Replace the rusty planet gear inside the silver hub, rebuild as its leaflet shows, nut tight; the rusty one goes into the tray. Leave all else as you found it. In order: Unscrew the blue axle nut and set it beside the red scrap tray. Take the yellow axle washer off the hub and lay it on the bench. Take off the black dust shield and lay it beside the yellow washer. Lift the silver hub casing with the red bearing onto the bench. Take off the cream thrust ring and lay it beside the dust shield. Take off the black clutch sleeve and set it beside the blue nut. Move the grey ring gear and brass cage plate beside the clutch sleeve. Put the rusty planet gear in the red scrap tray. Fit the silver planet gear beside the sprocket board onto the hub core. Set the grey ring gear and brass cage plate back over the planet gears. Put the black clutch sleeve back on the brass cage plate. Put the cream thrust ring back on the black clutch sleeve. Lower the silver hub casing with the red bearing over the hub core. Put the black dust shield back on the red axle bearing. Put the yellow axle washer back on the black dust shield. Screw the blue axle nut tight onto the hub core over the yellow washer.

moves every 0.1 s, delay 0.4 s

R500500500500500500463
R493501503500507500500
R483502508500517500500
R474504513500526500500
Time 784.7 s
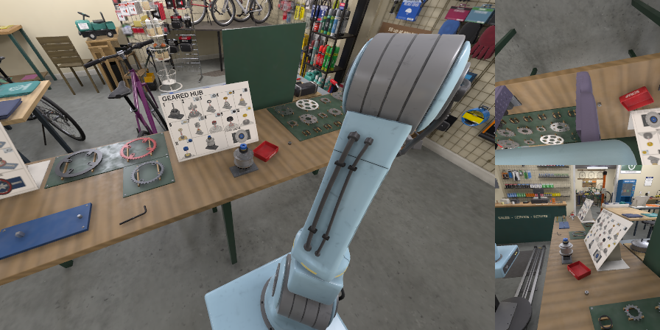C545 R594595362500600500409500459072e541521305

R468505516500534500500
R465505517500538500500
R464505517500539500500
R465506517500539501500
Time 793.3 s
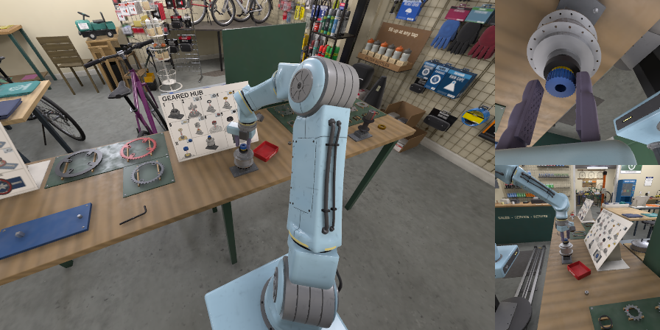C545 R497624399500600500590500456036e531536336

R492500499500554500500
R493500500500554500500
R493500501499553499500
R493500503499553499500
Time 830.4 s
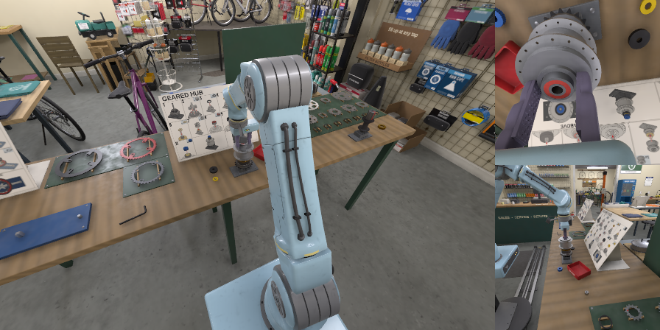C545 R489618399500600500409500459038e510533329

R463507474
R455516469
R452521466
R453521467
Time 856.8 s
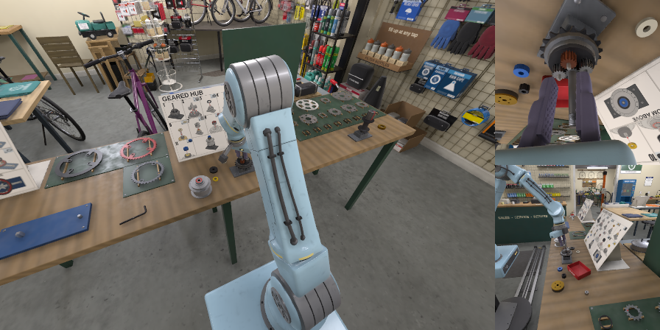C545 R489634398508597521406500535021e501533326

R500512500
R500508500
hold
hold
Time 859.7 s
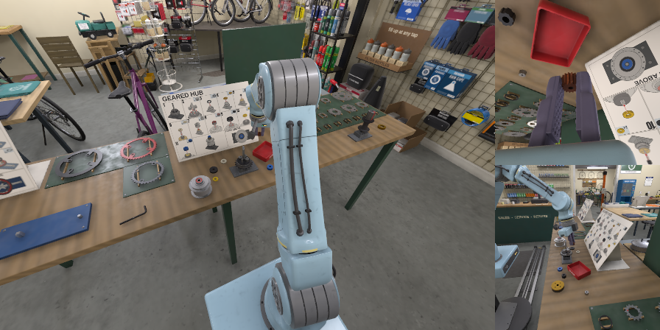C545 R510623420502597523400500505014e516537336

R500516500500500500500
hold
hold
R500500500
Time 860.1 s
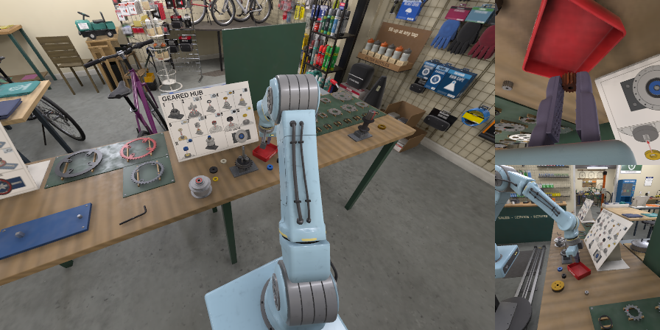C545 R517641428499597523400500495014e521547348

R500502500
R500508500
R500515500
R500519500
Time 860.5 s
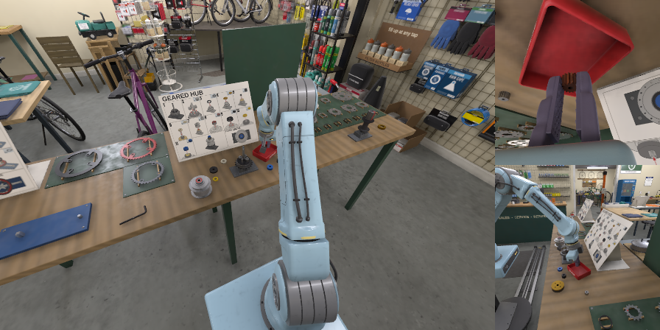C545 R517645428499597523400500495014e521549350

R500517500
R500513500
R500509500
R500505499
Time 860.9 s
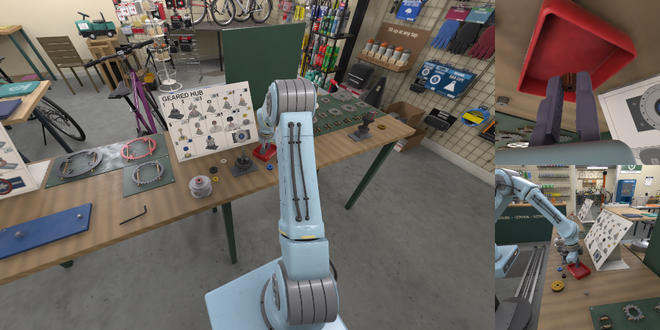C545 R517649428499597523400500495014e521551351

hold
hold
R499502500500500500510
R498500500
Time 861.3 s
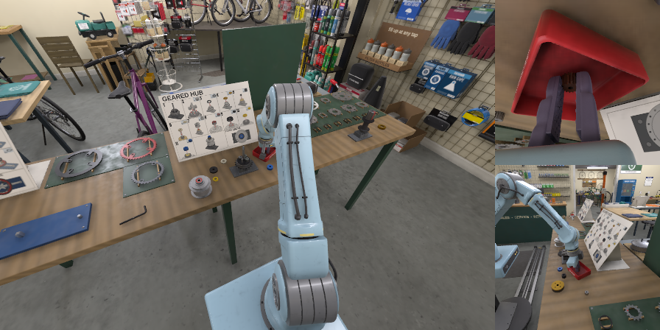C545 R517655428499597523400500495014e521554354

R498493500
R500481500
R504467502
R510458506
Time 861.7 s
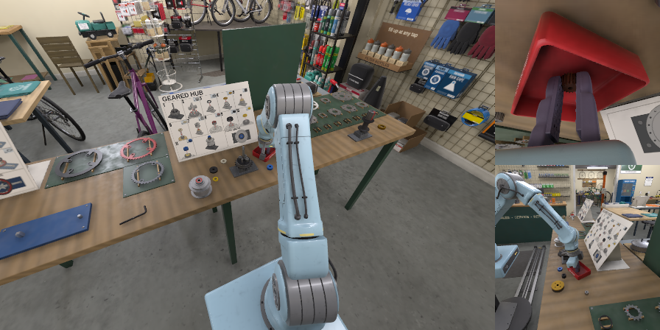C545 R517655428499597523400500495018e521554354

R523464513
R537477520
R548491526
R551500527500501501500
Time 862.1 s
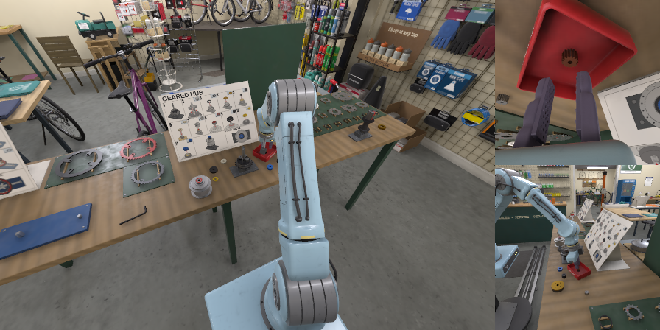C545 R518645429499597523400500495024e521550351

R546512524
R536523519
R522529512
R510528506
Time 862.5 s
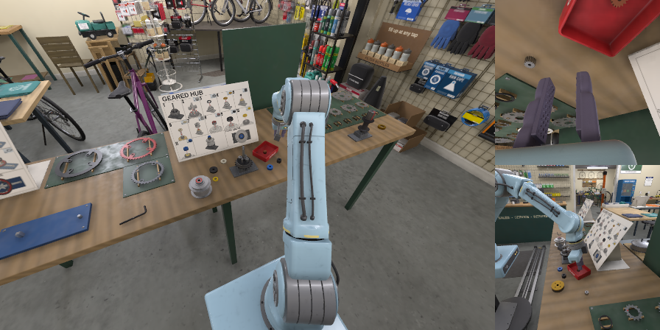C545 R535636438499597523400500496024e530551352

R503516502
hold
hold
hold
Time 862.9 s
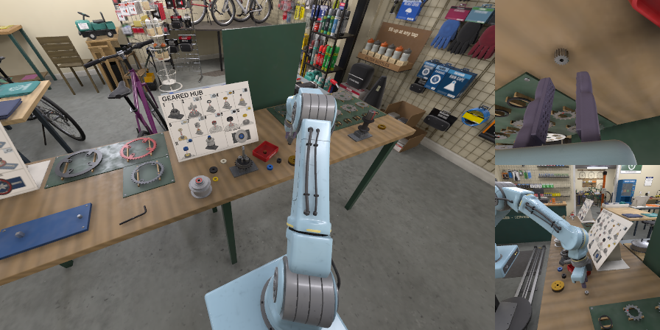C545 R548646445499597523400499496024e539562359

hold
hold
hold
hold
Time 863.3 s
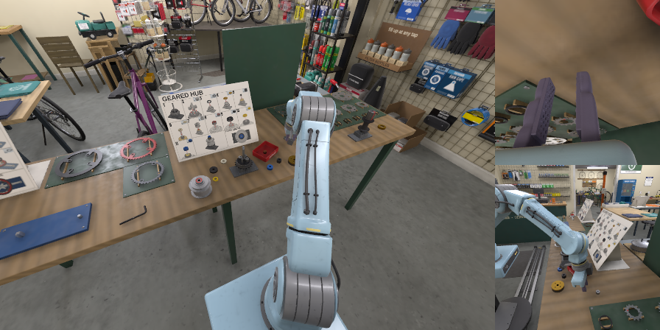C545 R549648445499597523400500496024e540565361

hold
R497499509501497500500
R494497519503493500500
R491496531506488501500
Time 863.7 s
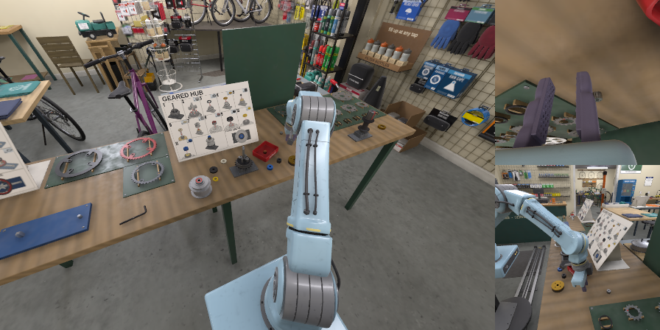C545 R549648445499597523400500496024e540565361

R489494538508485501500
R489495539508485501500
R490497533506487502500
R494504523504491502500
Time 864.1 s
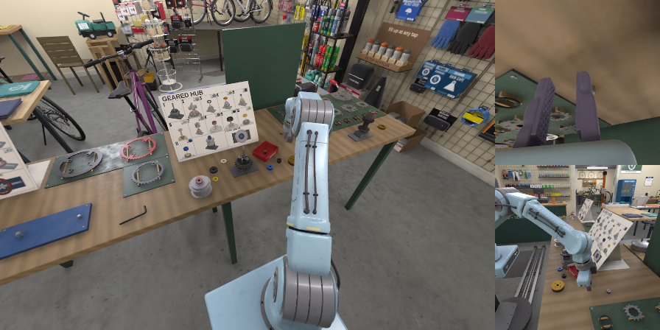C545 R546647453496596527401500486024e540570364

R497510513503495501500
R498508505
hold
hold
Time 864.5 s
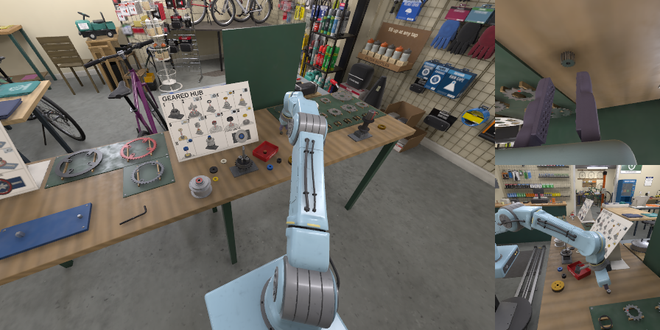C545 R543646466489593534405500468024e541582369

hold
R501509501500501500500
R501518502500502500500
R500520502500502500500
R500514500
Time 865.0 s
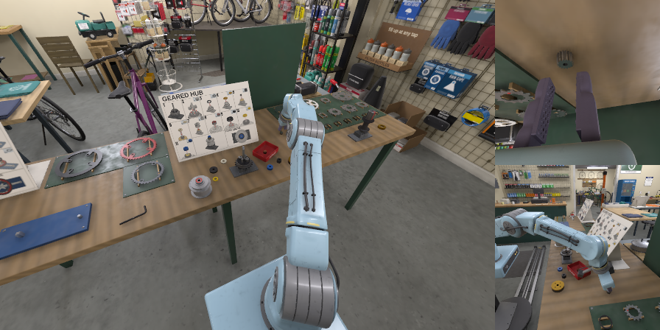C545 R542648468487593535406500466024e541588371

R500508500
hold
hold
R502501500500500500476
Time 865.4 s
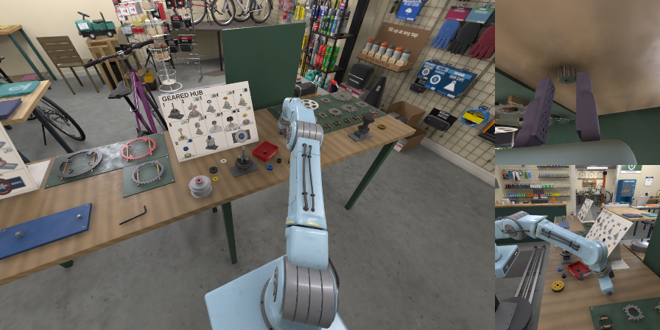C545 R542654469488593535405500468024e541591371

R503500499
R503500499
hold
hold
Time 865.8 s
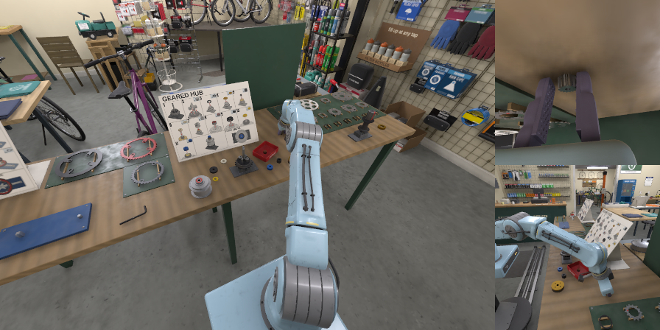C545 R542656469488593536405500468024e541591372

R500498500
R498489497
R494478493500502500500
R488475484500505500500
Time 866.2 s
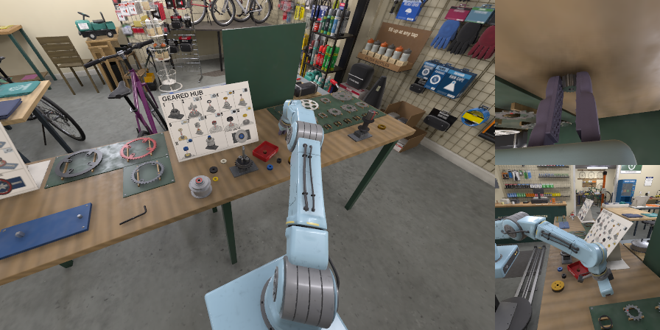C545 R543656469488593536405500468015e542591371

R482478476499507500500
R477477469499508500500
R472474464500510500500
R469471459500511500500
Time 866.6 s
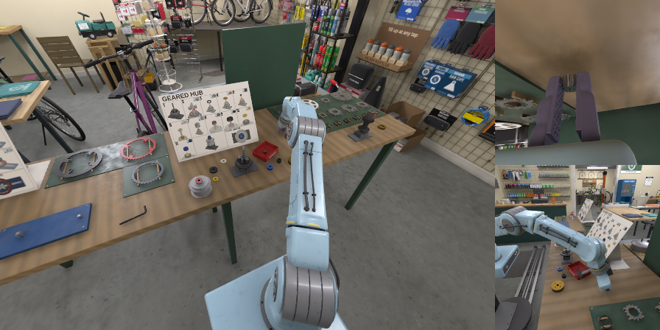C545 R541649466489593536404500470014e541585370

R468470458499511500500
R469471458499511500500
R468470458499512499500
R469470459499512499500
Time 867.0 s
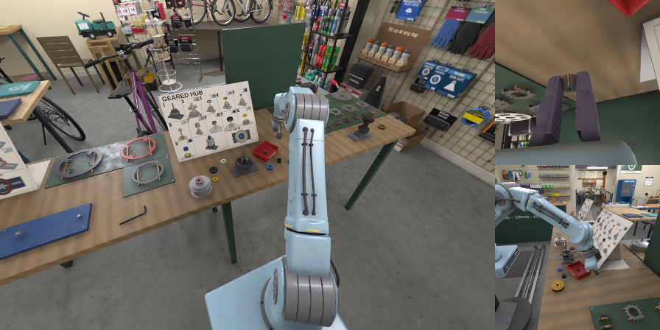C545 R530639452494593537401500484014e534563360

R468471459499511500500
R468471458499511500500
R468471459499511499500
R467472459500512500500e483480460
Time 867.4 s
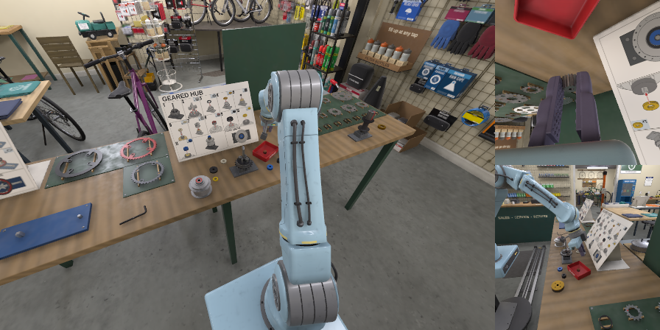C545 R517626433501593538400500501014e521543344

R468476459500512500500
R472486463499510499500
R475504469499508499500
R482520478499506500500
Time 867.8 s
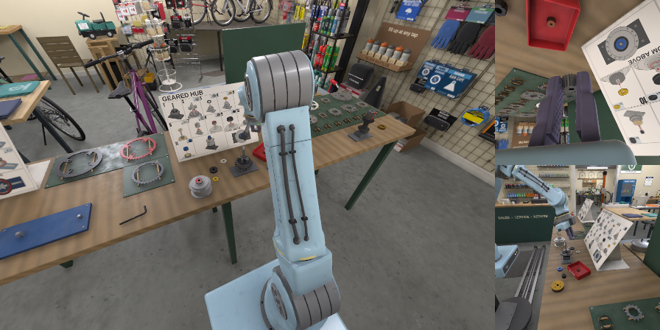C545 R503613415507593537402500519014e510531326

R490530488500504500500
R496534495
R498534499
R500531500
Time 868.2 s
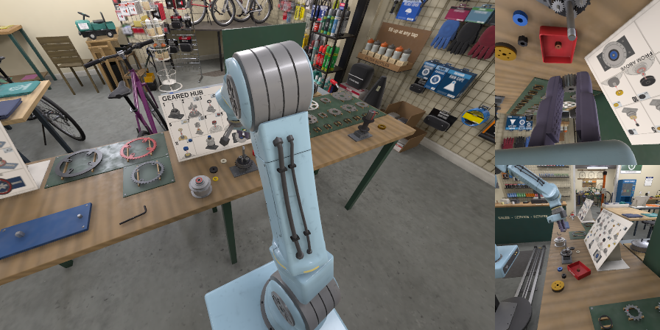C545 R491611400512593535406500533014e504525313

R501528500
R501524500
R500517500
R500509499
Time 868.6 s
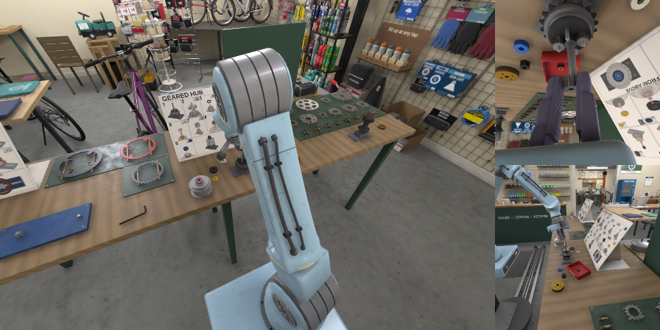C545 R490625397513593535406500535014e499528316

hold
hold
hold
R500500501
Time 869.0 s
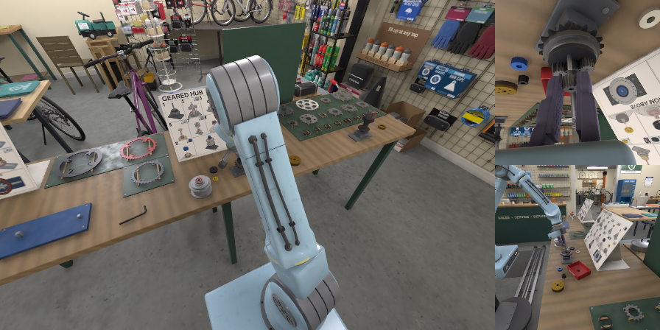C545 R490634397513593535406500535014e495532321

R500502501
R500504500
R500505500
R500506500
R500506500
R500506500
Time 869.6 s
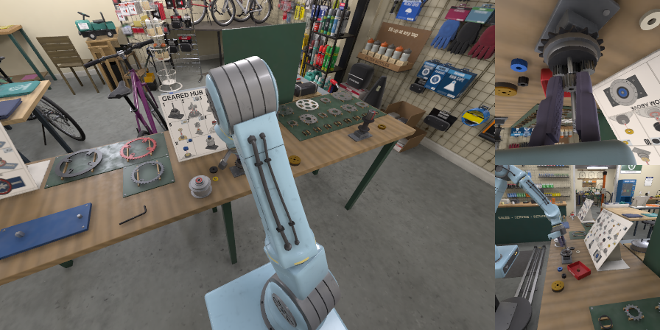C545 R490635397513593535406500535014e495533321

R500505500
R500505500
R500506500
R500506500
